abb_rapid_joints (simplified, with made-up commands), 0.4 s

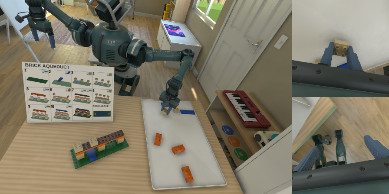R joints 148 47 -116 108 -49 98 -125, 359 -211 1074, 0 0 -100, 0 -100 0, 110. L joints 76 120 -81 120 -86 84 -12, 214 529 839, 0 0 -100, -20 -98 0, 30. Torso joints 267. Base. Camera 923 599 1526, -72 -22 -66, -42 89 17
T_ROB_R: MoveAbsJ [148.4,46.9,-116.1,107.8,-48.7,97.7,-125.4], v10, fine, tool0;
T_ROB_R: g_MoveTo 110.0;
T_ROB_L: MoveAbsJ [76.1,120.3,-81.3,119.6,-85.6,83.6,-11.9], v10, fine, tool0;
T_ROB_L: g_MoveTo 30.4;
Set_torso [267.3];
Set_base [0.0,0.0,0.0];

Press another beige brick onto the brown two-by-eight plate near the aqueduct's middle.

T_ROB_L: MoveAbsJ [75.0,108.8,-70.5,116.9,-83.4,92.3,-6.0], v200, fine, tool0;
T_ROB_L: g_MoveTo 0.5;
